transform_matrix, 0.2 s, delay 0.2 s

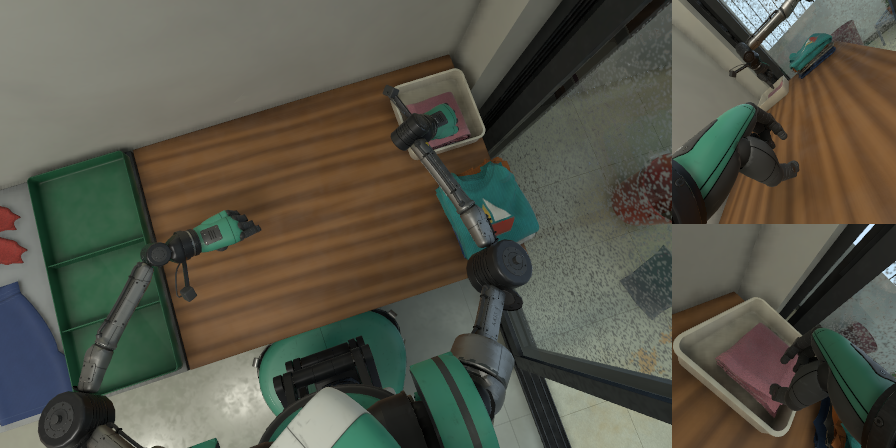R 614 -455 80, 9 -7 -99, 21 -97 9, 20, tips 15 23 124, 15 72 125, 7 44 74, -10 40 66, -21 39 60. L 498 61 94, 9 -40 -91, -5 91 -41, 21, tips 15 -21 125, 15 -72 125, 6 -43 75, -10 -40 66, -22 -39 60. Base. Camera 284 -84 1164, 16 -6 -99, -32 -95 0
right matrix: 0.973 0.211 0.093 0.614 0.218 -0.974 -0.068 -0.455 0.076 0.086 -0.993 0.080; gripper: 0.020; thumb: 0.015 0.023 0.124; index: 0.015 0.072 0.125; middle: 0.007 0.044 0.074; ring: -0.010 0.040 0.066; little: -0.021 0.039 0.060
left matrix: -0.995 -0.045 0.086 0.498 -0.076 0.913 -0.401 0.061 -0.060 -0.406 -0.912 0.094; gripper: 0.021; thumb: 0.015 -0.021 0.125; index: 0.015 -0.072 0.125; middle: 0.006 -0.043 0.075; ring: -0.010 -0.040 0.066; little: -0.022 -0.039 0.060
base: 0.000 0.000 0.000

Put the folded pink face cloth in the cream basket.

right matrix: 0.982 0.167 0.086 0.596 0.171 -0.984 -0.053 -0.454 0.075 0.067 -0.995 0.056; middle: 0.006 0.044 0.074
left matrix: -0.995 -0.045 0.086 0.498 -0.076 0.913 -0.401 0.061 -0.060 -0.405 -0.912 0.094; gripper: 0.022; little: -0.021 -0.039 0.059
